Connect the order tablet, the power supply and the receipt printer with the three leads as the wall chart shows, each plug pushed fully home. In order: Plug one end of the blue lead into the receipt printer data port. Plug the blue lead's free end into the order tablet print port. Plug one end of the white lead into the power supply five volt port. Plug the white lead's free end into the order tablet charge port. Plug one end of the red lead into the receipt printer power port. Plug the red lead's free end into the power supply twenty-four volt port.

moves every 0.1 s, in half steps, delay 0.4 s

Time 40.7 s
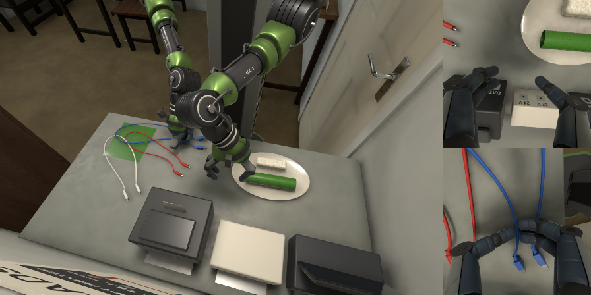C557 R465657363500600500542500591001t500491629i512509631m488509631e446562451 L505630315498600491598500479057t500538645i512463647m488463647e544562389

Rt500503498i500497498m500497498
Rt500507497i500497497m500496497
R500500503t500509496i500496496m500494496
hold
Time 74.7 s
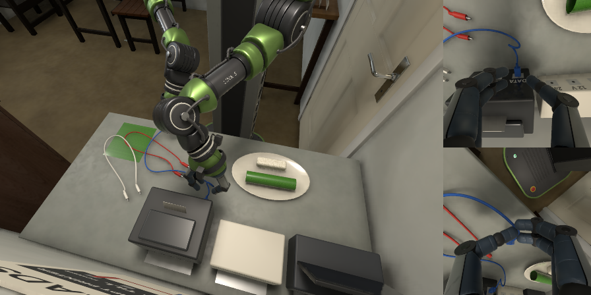C557 R469644374520598496581486557000t500493630i512505631m488506631e441559463 L490631307493599491591502458028t500523645i512478646m488478646e536560382

R485482497499552474500
R485482497499552474500
R485484497499552474500
R485484497502552474500
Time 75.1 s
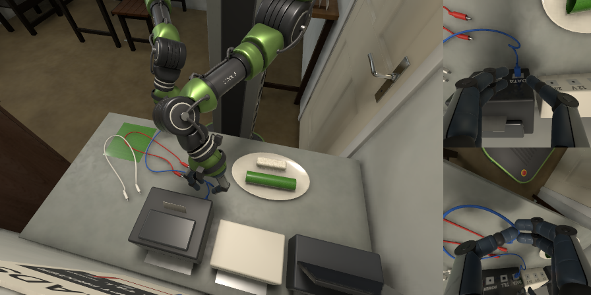C557 R466640373535592485591469526000t500493630i512505631m488506631e445559467 L490631307493599491591502458028t500523645i512478646m488478646e536560382

R487484498502552474500
R487484498502552474500
R487484498500552476500
R487484498502552477500
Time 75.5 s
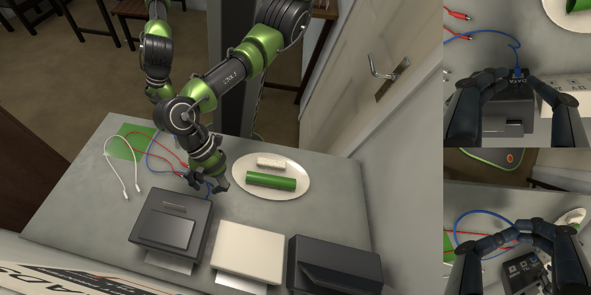C557 R464637372542587474590457502000t500493630i512505631m488506631e447558469 L490631307493599491591502458028t500523645i512478646m488478646e536560382

R488484496503552475500
R486484495503552475500
R488484496503552475500
R488484496503552475500 L499496509504496505500t500509500i500490500m500491500
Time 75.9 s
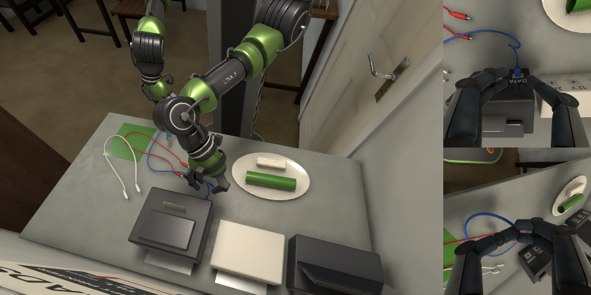C557 R461635371545580461579444475000t500493630i512505631m488506631e450557471 L490631307493599491591502458028t500523645i512478646m488478646e536560382

R488484496505552476500 L492492521509490514500t500512500i500488500m500488500
R488484496506552475500 L487488535517480525500
R488484496506552475500 L481484546524472532500t500505500i500494500
R488484496506552475500 L478482553529464538500m500498500
